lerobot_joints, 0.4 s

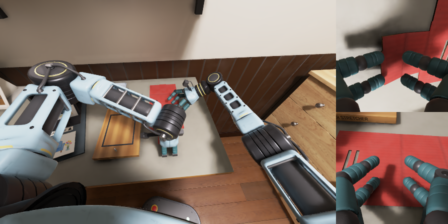R joints 64 -2 -47 37 98 -83 3, 544 93 32, -26 80 -54, 94 34 5, 34, tips 19 -25 131, 19 25 131, -19 25 131, -19 -27 131. L joints 94 31 -101 130 -107 88 119, 352 72 13, 25 8 -97, 91 31 26, 20, tips 19 20 109, 19 -17 108, -19 -17 108, -19 20 109. Torso joints 675. Base. Head 13 50. Camera 123 17 472, 63 15 -76, 23 -97 0
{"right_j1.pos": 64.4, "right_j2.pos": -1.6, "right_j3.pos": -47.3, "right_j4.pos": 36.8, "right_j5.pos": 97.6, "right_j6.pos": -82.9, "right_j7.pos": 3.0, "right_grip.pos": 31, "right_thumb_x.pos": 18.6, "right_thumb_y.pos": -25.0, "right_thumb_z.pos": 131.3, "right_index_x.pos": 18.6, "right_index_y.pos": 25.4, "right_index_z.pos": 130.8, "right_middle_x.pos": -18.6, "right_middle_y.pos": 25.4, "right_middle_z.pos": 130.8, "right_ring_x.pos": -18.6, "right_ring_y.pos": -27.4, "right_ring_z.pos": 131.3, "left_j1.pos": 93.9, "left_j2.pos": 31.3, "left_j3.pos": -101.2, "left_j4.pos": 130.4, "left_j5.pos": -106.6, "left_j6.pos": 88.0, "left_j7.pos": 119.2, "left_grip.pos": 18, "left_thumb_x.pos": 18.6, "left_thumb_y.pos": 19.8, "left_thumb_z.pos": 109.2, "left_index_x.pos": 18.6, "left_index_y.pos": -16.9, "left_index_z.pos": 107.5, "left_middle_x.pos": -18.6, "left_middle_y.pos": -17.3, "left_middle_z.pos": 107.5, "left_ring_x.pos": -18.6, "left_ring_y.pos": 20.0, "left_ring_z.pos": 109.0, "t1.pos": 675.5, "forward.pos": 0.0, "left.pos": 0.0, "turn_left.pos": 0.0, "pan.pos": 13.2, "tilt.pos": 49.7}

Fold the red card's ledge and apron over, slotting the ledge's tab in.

{"right_j1.pos": 63.7, "right_j2.pos": -1.6, "right_j3.pos": -47.5, "right_j4.pos": 36.9, "right_j5.pos": 97.3, "right_j6.pos": -82.4, "right_j7.pos": 2.5, "right_grip.pos": 31, "right_thumb_x.pos": 18.6, "right_thumb_y.pos": -25.2, "right_thumb_z.pos": 131.3, "right_index_x.pos": 18.6, "right_index_y.pos": 25.5, "right_index_z.pos": 130.7, "right_middle_x.pos": -18.6, "right_middle_y.pos": 25.5, "right_middle_z.pos": 130.7, "right_ring_x.pos": -18.6, "right_ring_y.pos": -50.3, "right_ring_z.pos": 132.4, "left_j1.pos": 94.0, "left_j2.pos": 31.4, "left_j3.pos": -101.2, "left_j4.pos": 129.7, "left_j5.pos": -106.7, "left_j6.pos": 87.9, "left_j7.pos": 118.6, "left_grip.pos": 19, "left_thumb_x.pos": 18.6, "left_thumb_y.pos": 20.1, "left_thumb_z.pos": 109.1, "left_index_x.pos": 18.6, "left_index_y.pos": -18.4, "left_index_z.pos": 109.1, "left_middle_x.pos": -18.6, "left_middle_y.pos": -18.2, "left_middle_z.pos": 108.4, "left_ring_x.pos": -18.6, "left_ring_y.pos": 20.1, "left_ring_z.pos": 108.9, "t1.pos": 674.5, "forward.pos": 0.3, "left.pos": 0.0, "turn_left.pos": 0.0, "pan.pos": 13.2, "tilt.pos": 49.7}
